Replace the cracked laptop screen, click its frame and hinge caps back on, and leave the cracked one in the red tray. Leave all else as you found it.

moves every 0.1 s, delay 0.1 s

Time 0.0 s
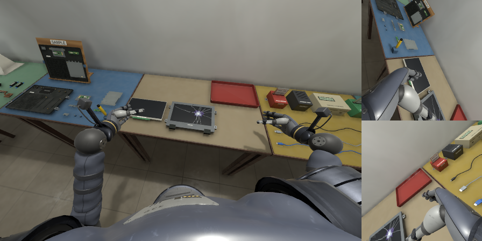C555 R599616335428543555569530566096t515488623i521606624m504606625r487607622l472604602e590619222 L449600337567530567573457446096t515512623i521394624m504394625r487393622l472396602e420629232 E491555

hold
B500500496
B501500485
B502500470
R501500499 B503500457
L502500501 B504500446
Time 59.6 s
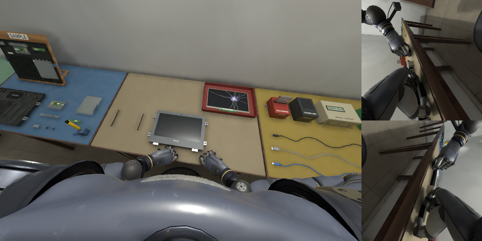C562 R538661283523570567405500532020t516522607i517570608m506544572r490540565l479539558e623592245 L482661292511571570401500515021t517479606i517430607m506456572r490460564l479461557e379600250 E505562

R500487500t501512496i502487495m500500497r500500497l501500497 L500487500m500500497r500500497e496496508
R498476501500499500500m500500497r500500497 L499476501i501512496m500500497l500500498
R490478503500498500500m500500497r500500497l500501498 L493477504m500500497r500500497l500500498
R481485507500496500500m500500497r500500497l500500498 L485485508500501500500
R472492511500495500500 L478493512500502500500t501488496m500500497r500499497l500499498
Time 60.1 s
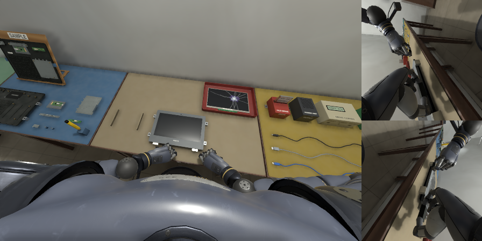C562 R535652284521571567405500530020t517521607i517570608m506544568r490540560l479540554e624590245 L480652293511571570401500515020t517478607i517430608m506456567r491460560l479460554e376596253 E505562

R466497513500494500500m500500497r500501497l500501498e481519524 L474498515500502500500
R464500514500493500500e478518527 L472500516500502500500m500500497r499499498l500499498
R467501512500493500500e479515525 L474501514
R480503507m500501498r499501499l500501499 L484503508
R494505502 L495505502t500488496m500499499r500499499l500499499
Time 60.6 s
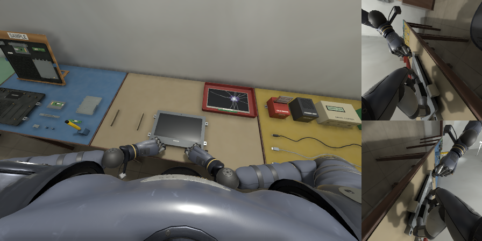C562 R518652291513571570402500519020t517521607i517570608m506544564r490541557l479541552e615599257 L466652300513571569402500518020t517478607i517430608m506456563r490459557l478459551e368581255 E505562

R500503499500499501500 L500504500
R501501499r500502499
hold
hold
hold
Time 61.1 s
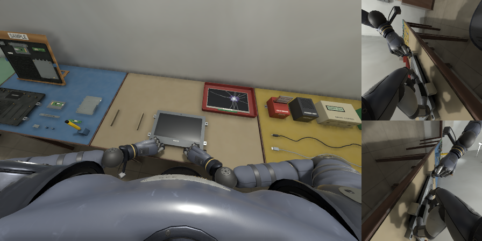C562 R517653291512571570402499518021t517521607i517570608m506545563r490543556l478542551e613600258 L466653301513571569402500518021t517478607i517430608m506455563r490458556l478458551e368581255 E505562

hold
R499499497500503500500 L501499499508501499500
R498499494500506500500 L501499498515502497500
R498499493500507500500 L500499496516502496500
R498499494500506500500 L501498496516502496500
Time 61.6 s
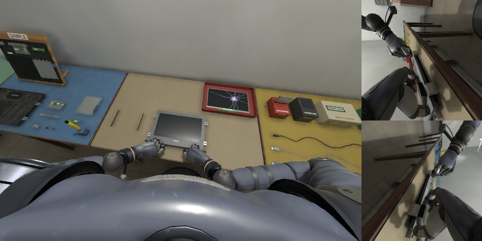C562 R517653289516571569403499524021t517521607i517570608m506545563r490543556l478542551e612602257 L466652300516560578402501520021t517478607i517430608m506455563r490458556l478458551e368584248 E505562

R499501496500504500500 L498502497511502499500e518517446
R500505498 L496508498
R500508501 L499508501501500501500
R499507501t499512496 L500507501r500499500
R500506501t500506498i501494498 L500506501t500494498i501506498
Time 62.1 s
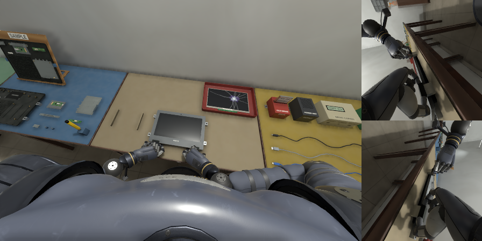C562 R516655288519571568404499528021t517522607i517570608m506545563r490543556l478542551e609605255 L466654300519550585402500522021t517478607i517430608m506455563r490458556l478458551e375591226 E505562

R501504501t500499500i500500501 L500504500t501500500i500501500r500501500
R501502501t500498500i500502500 L500502501t500502500i500498500r500501500
Rt500496500i500503500 Lt500503500i500497500
Rt500496500i500504499 Lt498504500i500496500
Rt499496500i499506499m500499503r500498502l500499501 Lt499505501i499494500m500501503r500501502l500501502
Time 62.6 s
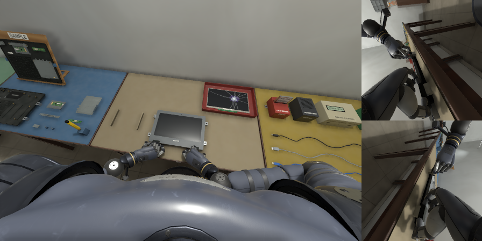C562 R517656289519571568404499528025t517519607i517572608m506545563r490543556l478542551e609605255 L466656300519550585402500522025t517481607i517427608m506455563r490458556l478458551e378594222 E505562

Rm500499507r500499504l501497503 Lt499503500m500501506r500501503l500501503
Ri499503500m500499508r500497505l501498505 Lt500501500m500500506r500501507l501502506
R500498500m500500506r500499506l500499503 L506495501499501499500m500500506l500501504
R500495500m500500505l500500502 L504493500496500500500m500500506l500500502
R500493500r500501503l500500502 L497494500493499502500r500500502l500500502
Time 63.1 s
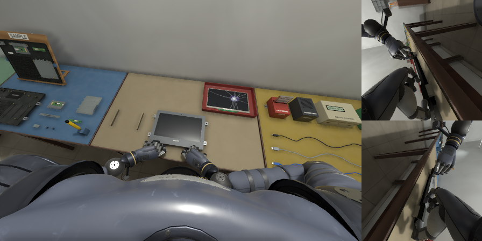C562 R517656289519571568404499528030t516516607i516578607m506543571r490540562l478539556e609605256 L467654301520550584403501522030t516484607i516422608m506456571r490460563l478460556e376593227 E505562

R500492500r500500502 L496494500492500502500r500500502
R500490499r500500502l501500502 L499490500491500502500r500500502
R499489500499500500500 L502488500489500503500l500500501
R494494505495497501500r500500501l500500502 L507494501486499503500r500500501
R489499510491494502500e499492522 L513500502483498503500
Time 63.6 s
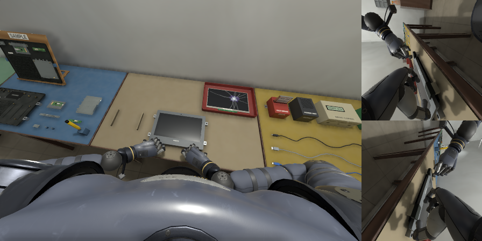C562 R516651289519572567404500528030t516516607i516578607m506543574r490541566l479539558e610605256 L466650300516565574402500521030t516484607i516422608m506456574r490460565l478460558e367581252 E505562

R488501512489493502500l500500501 L516502502482498503500l501501501
R489502510489494502500 L515502501484498502500
R493505505494496502500 L509505500491499501500
R498508501 L502508499
R500509499500500500500 L500509499
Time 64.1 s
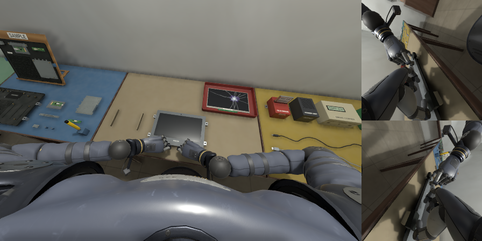C562 R511653293510582556402499518030t516516607i516578607m506543574r490540566l479539560e609601265 L473653300510582557402500518030t516484607i516422608m506456574r490460566l479461559e371583266 E505562

R500509499 L500508499
R501512501 L500511500
R501513502t505500500 L500513502t504501500
R501513503 L501511503t506501500
Rt509499500 Lt509501501
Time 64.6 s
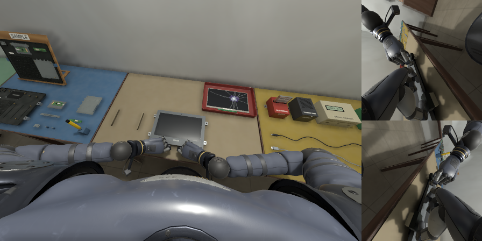C562 R511655294510581557402500518029t509517606i516578607m506543574r490540566l479539560e609602266 L472656300510581558402499518029t509483606i516422608m506456574r490460566l479461559e372585268 E505562

Rt511499500 Lt511501501
Rt513499501 L501510504t512501500
R500508505t514498500 L501507504t513501500
R500496504t515498500 L501495504t513501500
R504485504500500501500t514494505i499505506 L497484503t514506506i499495508
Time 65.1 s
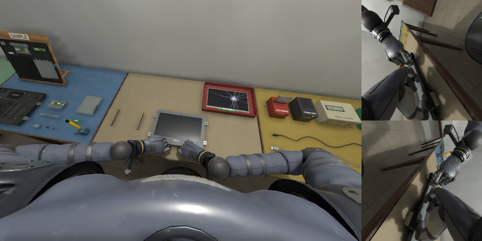C562 R511654293511582557402501518029t513517607i516578607m506543574r490540566l479539560e608602266 L472655300509581557402498518030t513484607i516422608m506456574r490460566l479461559e372584267 E505562

R519479504505500501500t512487514i499512517e520481493 L482479503t510513514i499487517
R534479504509500500500t498485517i500512516e532471483 L468479502501500499500t498514516i500489515
R542483504511500499500t492492511e535467474 L461481503502500499500t494508510i501494507
R544484507511500498500 L459484505502500499500t491502504
R544485509511500498500t495500500 L459485506502500499500t494500501
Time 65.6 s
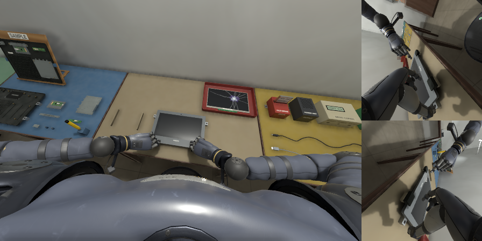C562 R524645295511575565402500518051t522501624i515592625m506543574r490540566l479539560e620591259 L460645302510581558402500518052t522499624i515408625m506456574r490460566l479461559e364567263 E505562

R542486508511501499500t497500500 L460486506502500500500t496500500
R535489505509500499500t497499500 L467488504502500500500
R527491504507500498500 L474491503
R524492505506500499500 L477493503
R519494504504500499500 L482494503
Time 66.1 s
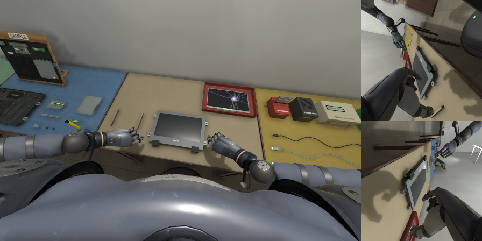C562 R544638299514562577402500518051t515501624i515591625m506543574r490540566l479539560e632573243 L441638304511579560402500519051t515498624i515408625m506456574r490460566l479461559e360546254 E505562

L491497501
R502500500
hold
hold
R500500500
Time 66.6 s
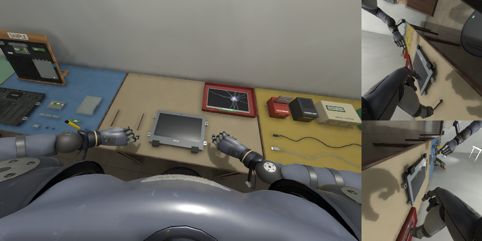C562 R549636300514559579402500518051t515501625i515591625m506543574r490540566l479539560e634568239 L436636305511579560402500518051t515498624i515408625m506456574r490460566l479461559e360542249 E505562

hold
hold
hold
hold
hold
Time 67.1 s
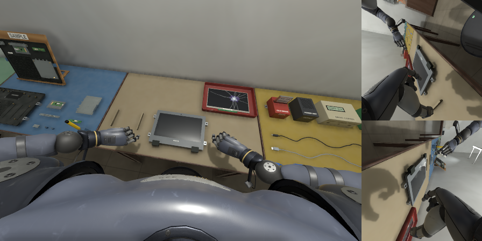C562 R549636300514559579402500518051t515501625i515591625m506543574r490540566l479539560e634568239 L436636305511579560402500518051t515498624i515408625m506456574r490460566l479461559e360543249 E505562

hold
hold
hold
hold
hold
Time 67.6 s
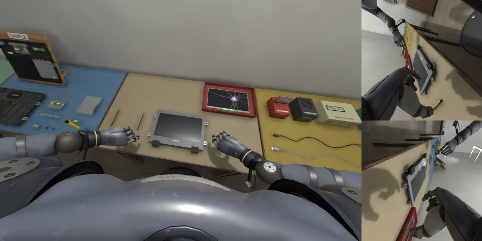C562 R549636300514559579402500518051t515501625i515591625m506543574r490540566l479539560e634568239 L436636305511579560402500518051t515498624i515408625m506456574r490460566l479461559e360543249 E505562

done
